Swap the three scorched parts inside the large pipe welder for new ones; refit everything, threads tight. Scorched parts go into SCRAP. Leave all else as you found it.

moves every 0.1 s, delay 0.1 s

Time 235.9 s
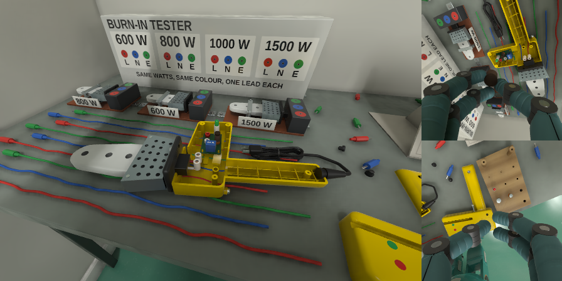C539 R593497265513599504587490452000t500495641i512506643m488506643e626433200 L520490298484589542442526423003t500511646i512485647m488497645e459429295 E514540

R525486495498491493500
R513493497m500506502
R504499499499499499500
hold
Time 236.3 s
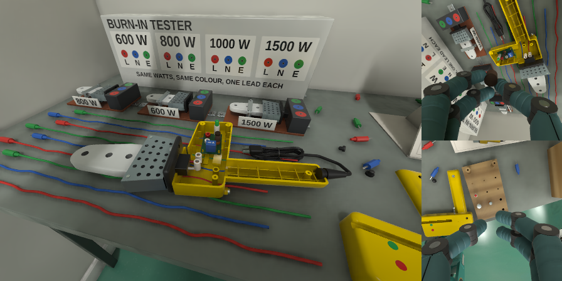C539 R600493263519598504590484459012t500485645i512513646m488514647e626433196 L521489298484589542441525423003t500511646i512485647m488497645e459429294 E514540

hold
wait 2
L500500499
R500501501
hold
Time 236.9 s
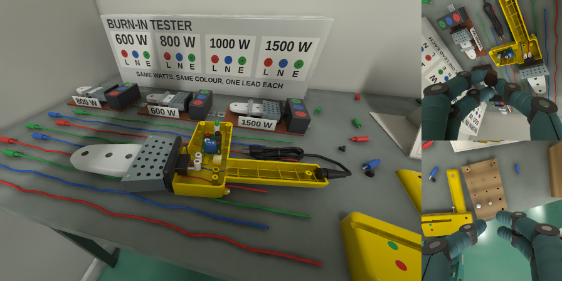C539 R600493263519598504590484459013t500484645i512514646m488514647e626433197 L520489297484589542442525423003t500511646i512485647m488497645e459429294 E514540

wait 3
B500499500
B500497500
L500500500 B500494500
B500492500
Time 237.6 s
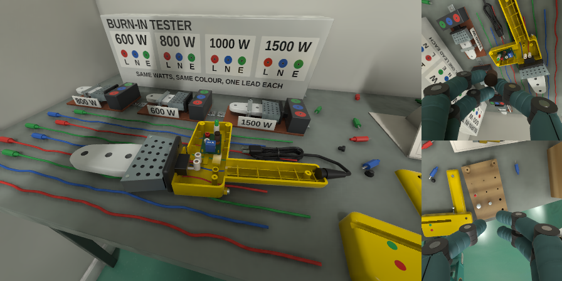C539 R601493263519598503590484459013t500484645i512514646m488514647e627433197 L521489297484589542442525423003t500511646i512485647m488497645e461429294 E514540

B500491500
R500500500 B500489500
B500487500
B500486500
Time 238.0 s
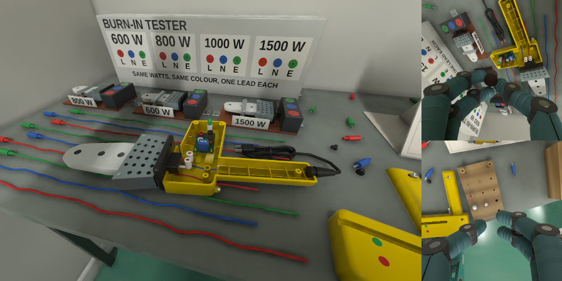C539 R603493262519598503590484459013t500484645i512514646m488514647e630433195 L524489296484589542441525423003t500511646i512485647m488497645e463428293 E514540

B500484500
B500482499
B500481499
B500479500
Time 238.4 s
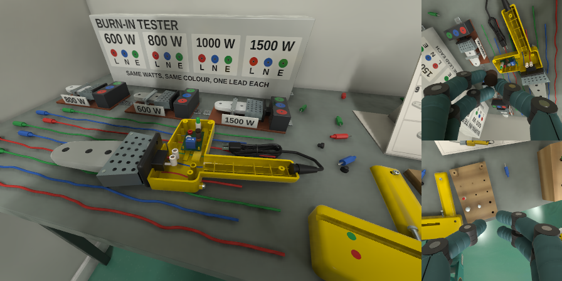C540 R605493261519598503590484459013t500484645i512514646m488514647e631433195 L526488296484589542441525423003t500511646i512485647m488497645e465428293 E514540

B500477500
B500476500
B500475500
B500473500
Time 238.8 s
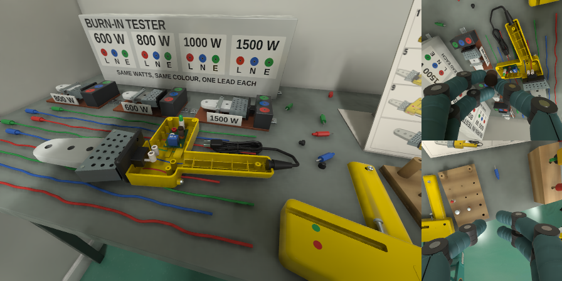C541 R605488257519598503589484457013t500484645i512514646m488514647e629428190 L526484293485589542440525424003t500511646i512485647m488497645e465424292 E514540

B500472500
B500470499
B501469499
B501468500
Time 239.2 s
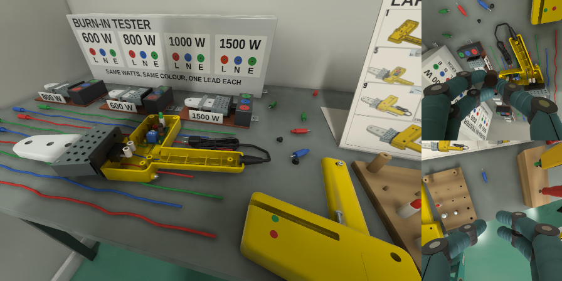C540 R606495260519598503590484458013t500484645i512514646m488514647e634435193 L527490295484589542441525424003t500511646i512485647m488497645e468430292 E514540

B500467500
B500466500
R500500499 B500465500
B500464499
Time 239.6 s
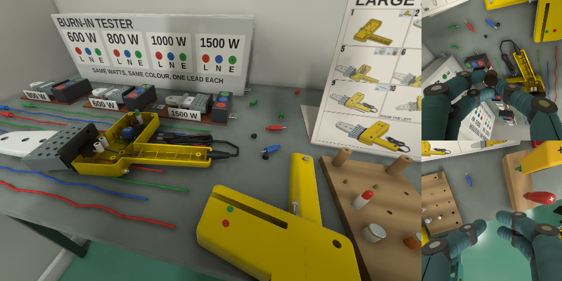C540 R609494259519598503589484458013t500484645i512514646m488514647e635434192 L530490294484589542441525424003t500511646i512485647m488497645e469430291 E514540

B500463499
B500463500
B500462500
B500462500
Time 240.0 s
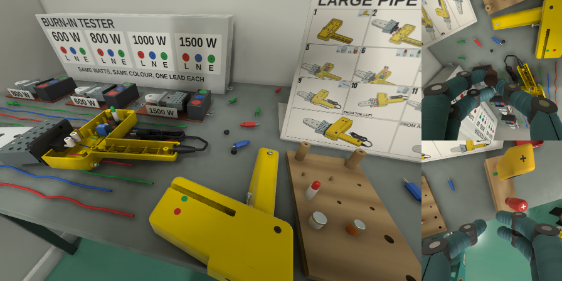C540 R608495260519598503590484458013t500484645i512514646m488514647e636435193 L529490295484589542441525424003t500511646i512485647m488497645e470430292 E514540

B500461499
B500461499
B500460500
B500460500
